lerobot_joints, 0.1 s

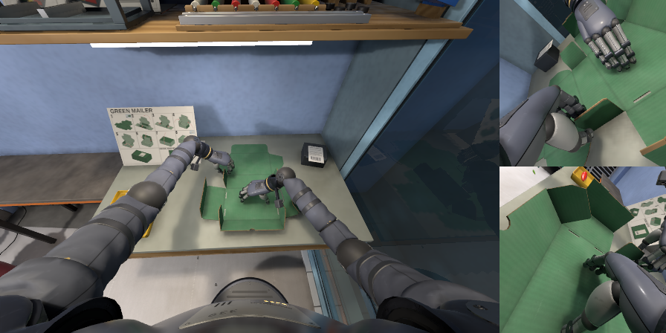R joints 25 12 -35 78 55 -69 -58, 496 -23 14, 2 2 -100, 12 99 3, 96, tips 15 -13 122, 21 105 124, 4 109 125, -13 107 122, -28 103 103. L joints 53 10 -34 30 75 -72 -93, 639 121 49, 7 -6 -100, -2 100 -6, 15, tips 15 -31 124, 21 -61 125, 4 -61 126, -13 -62 121, -27 -64 109. Torso joints 798. Base. Head 0 50. Camera 124 1 705, 64 0 -77, 0 -100 0
{"right_j1.pos": 25.3, "right_j2.pos": 12.2, "right_j3.pos": -35.2, "right_j4.pos": 77.5, "right_j5.pos": 55.2, "right_j6.pos": -69.2, "right_j7.pos": -58.3, "right_grip.pos": 100, "right_thumb_x.pos": 15.2, "right_thumb_y.pos": -12.9, "right_thumb_z.pos": 122.0, "right_index_x.pos": 21.2, "right_index_y.pos": 105.3, "right_index_z.pos": 124.0, "right_middle_x.pos": 3.8, "right_middle_y.pos": 109.2, "right_middle_z.pos": 124.8, "right_ring_x.pos": -12.6, "right_ring_y.pos": 106.7, "right_ring_z.pos": 121.8, "right_little_x.pos": -28.0, "right_little_y.pos": 103.2, "right_little_z.pos": 102.9, "left_j1.pos": 53.2, "left_j2.pos": 9.6, "left_j3.pos": -34.3, "left_j4.pos": 30.5, "left_j5.pos": 74.8, "left_j6.pos": -72.0, "left_j7.pos": -92.9, "left_grip.pos": 16, "left_thumb_x.pos": 15.5, "left_thumb_y.pos": -31.2, "left_thumb_z.pos": 124.3, "left_index_x.pos": 21.4, "left_index_y.pos": -61.0, "left_index_z.pos": 125.4, "left_middle_x.pos": 4.0, "left_middle_y.pos": -61.3, "left_middle_z.pos": 125.5, "left_ring_x.pos": -13.0, "left_ring_y.pos": -61.8, "left_ring_z.pos": 121.4, "left_little_x.pos": -27.0, "left_little_y.pos": -63.9, "left_little_z.pos": 109.3, "t1.pos": 797.6, "forward.pos": 0.0, "left.pos": 0.0, "turn_left.pos": 0.0, "pan.pos": -0.1, "tilt.pos": 50.1}

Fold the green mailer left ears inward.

{"right_j1.pos": 25.3, "right_j2.pos": 12.0, "right_j3.pos": -35.7, "right_j4.pos": 75.3, "right_j5.pos": 54.6, "right_j6.pos": -69.0, "right_j7.pos": -58.8, "right_grip.pos": 93, "right_thumb_x.pos": 14.8, "right_thumb_y.pos": -6.9, "right_thumb_z.pos": 123.3, "right_index_x.pos": 21.2, "right_index_y.pos": 105.9, "right_index_z.pos": 124.4, "right_middle_x.pos": 4.6, "right_middle_y.pos": 87.9, "right_middle_z.pos": 127.2, "right_ring_x.pos": -12.6, "right_ring_y.pos": 106.8, "right_ring_z.pos": 121.8, "right_little_x.pos": -28.0, "right_little_y.pos": 104.1, "right_little_z.pos": 102.2, "left_j1.pos": 54.1, "left_j2.pos": 8.9, "left_j3.pos": -34.3, "left_j4.pos": 28.3, "left_j5.pos": 74.9, "left_j6.pos": -71.9, "left_j7.pos": -93.9, "left_grip.pos": 7, "left_thumb_x.pos": 15.5, "left_thumb_y.pos": -35.2, "left_thumb_z.pos": 124.3, "left_index_x.pos": 21.4, "left_index_y.pos": -56.0, "left_index_z.pos": 125.4, "left_middle_x.pos": 3.9, "left_middle_y.pos": -55.3, "left_middle_z.pos": 125.5, "left_ring_x.pos": -13.0, "left_ring_y.pos": -56.9, "left_ring_z.pos": 121.4, "left_little_x.pos": -27.0, "left_little_y.pos": -59.0, "left_little_z.pos": 109.3, "t1.pos": 796.8, "forward.pos": 0.0, "left.pos": 0.0, "turn_left.pos": 0.0, "pan.pos": -0.1, "tilt.pos": 50.1}
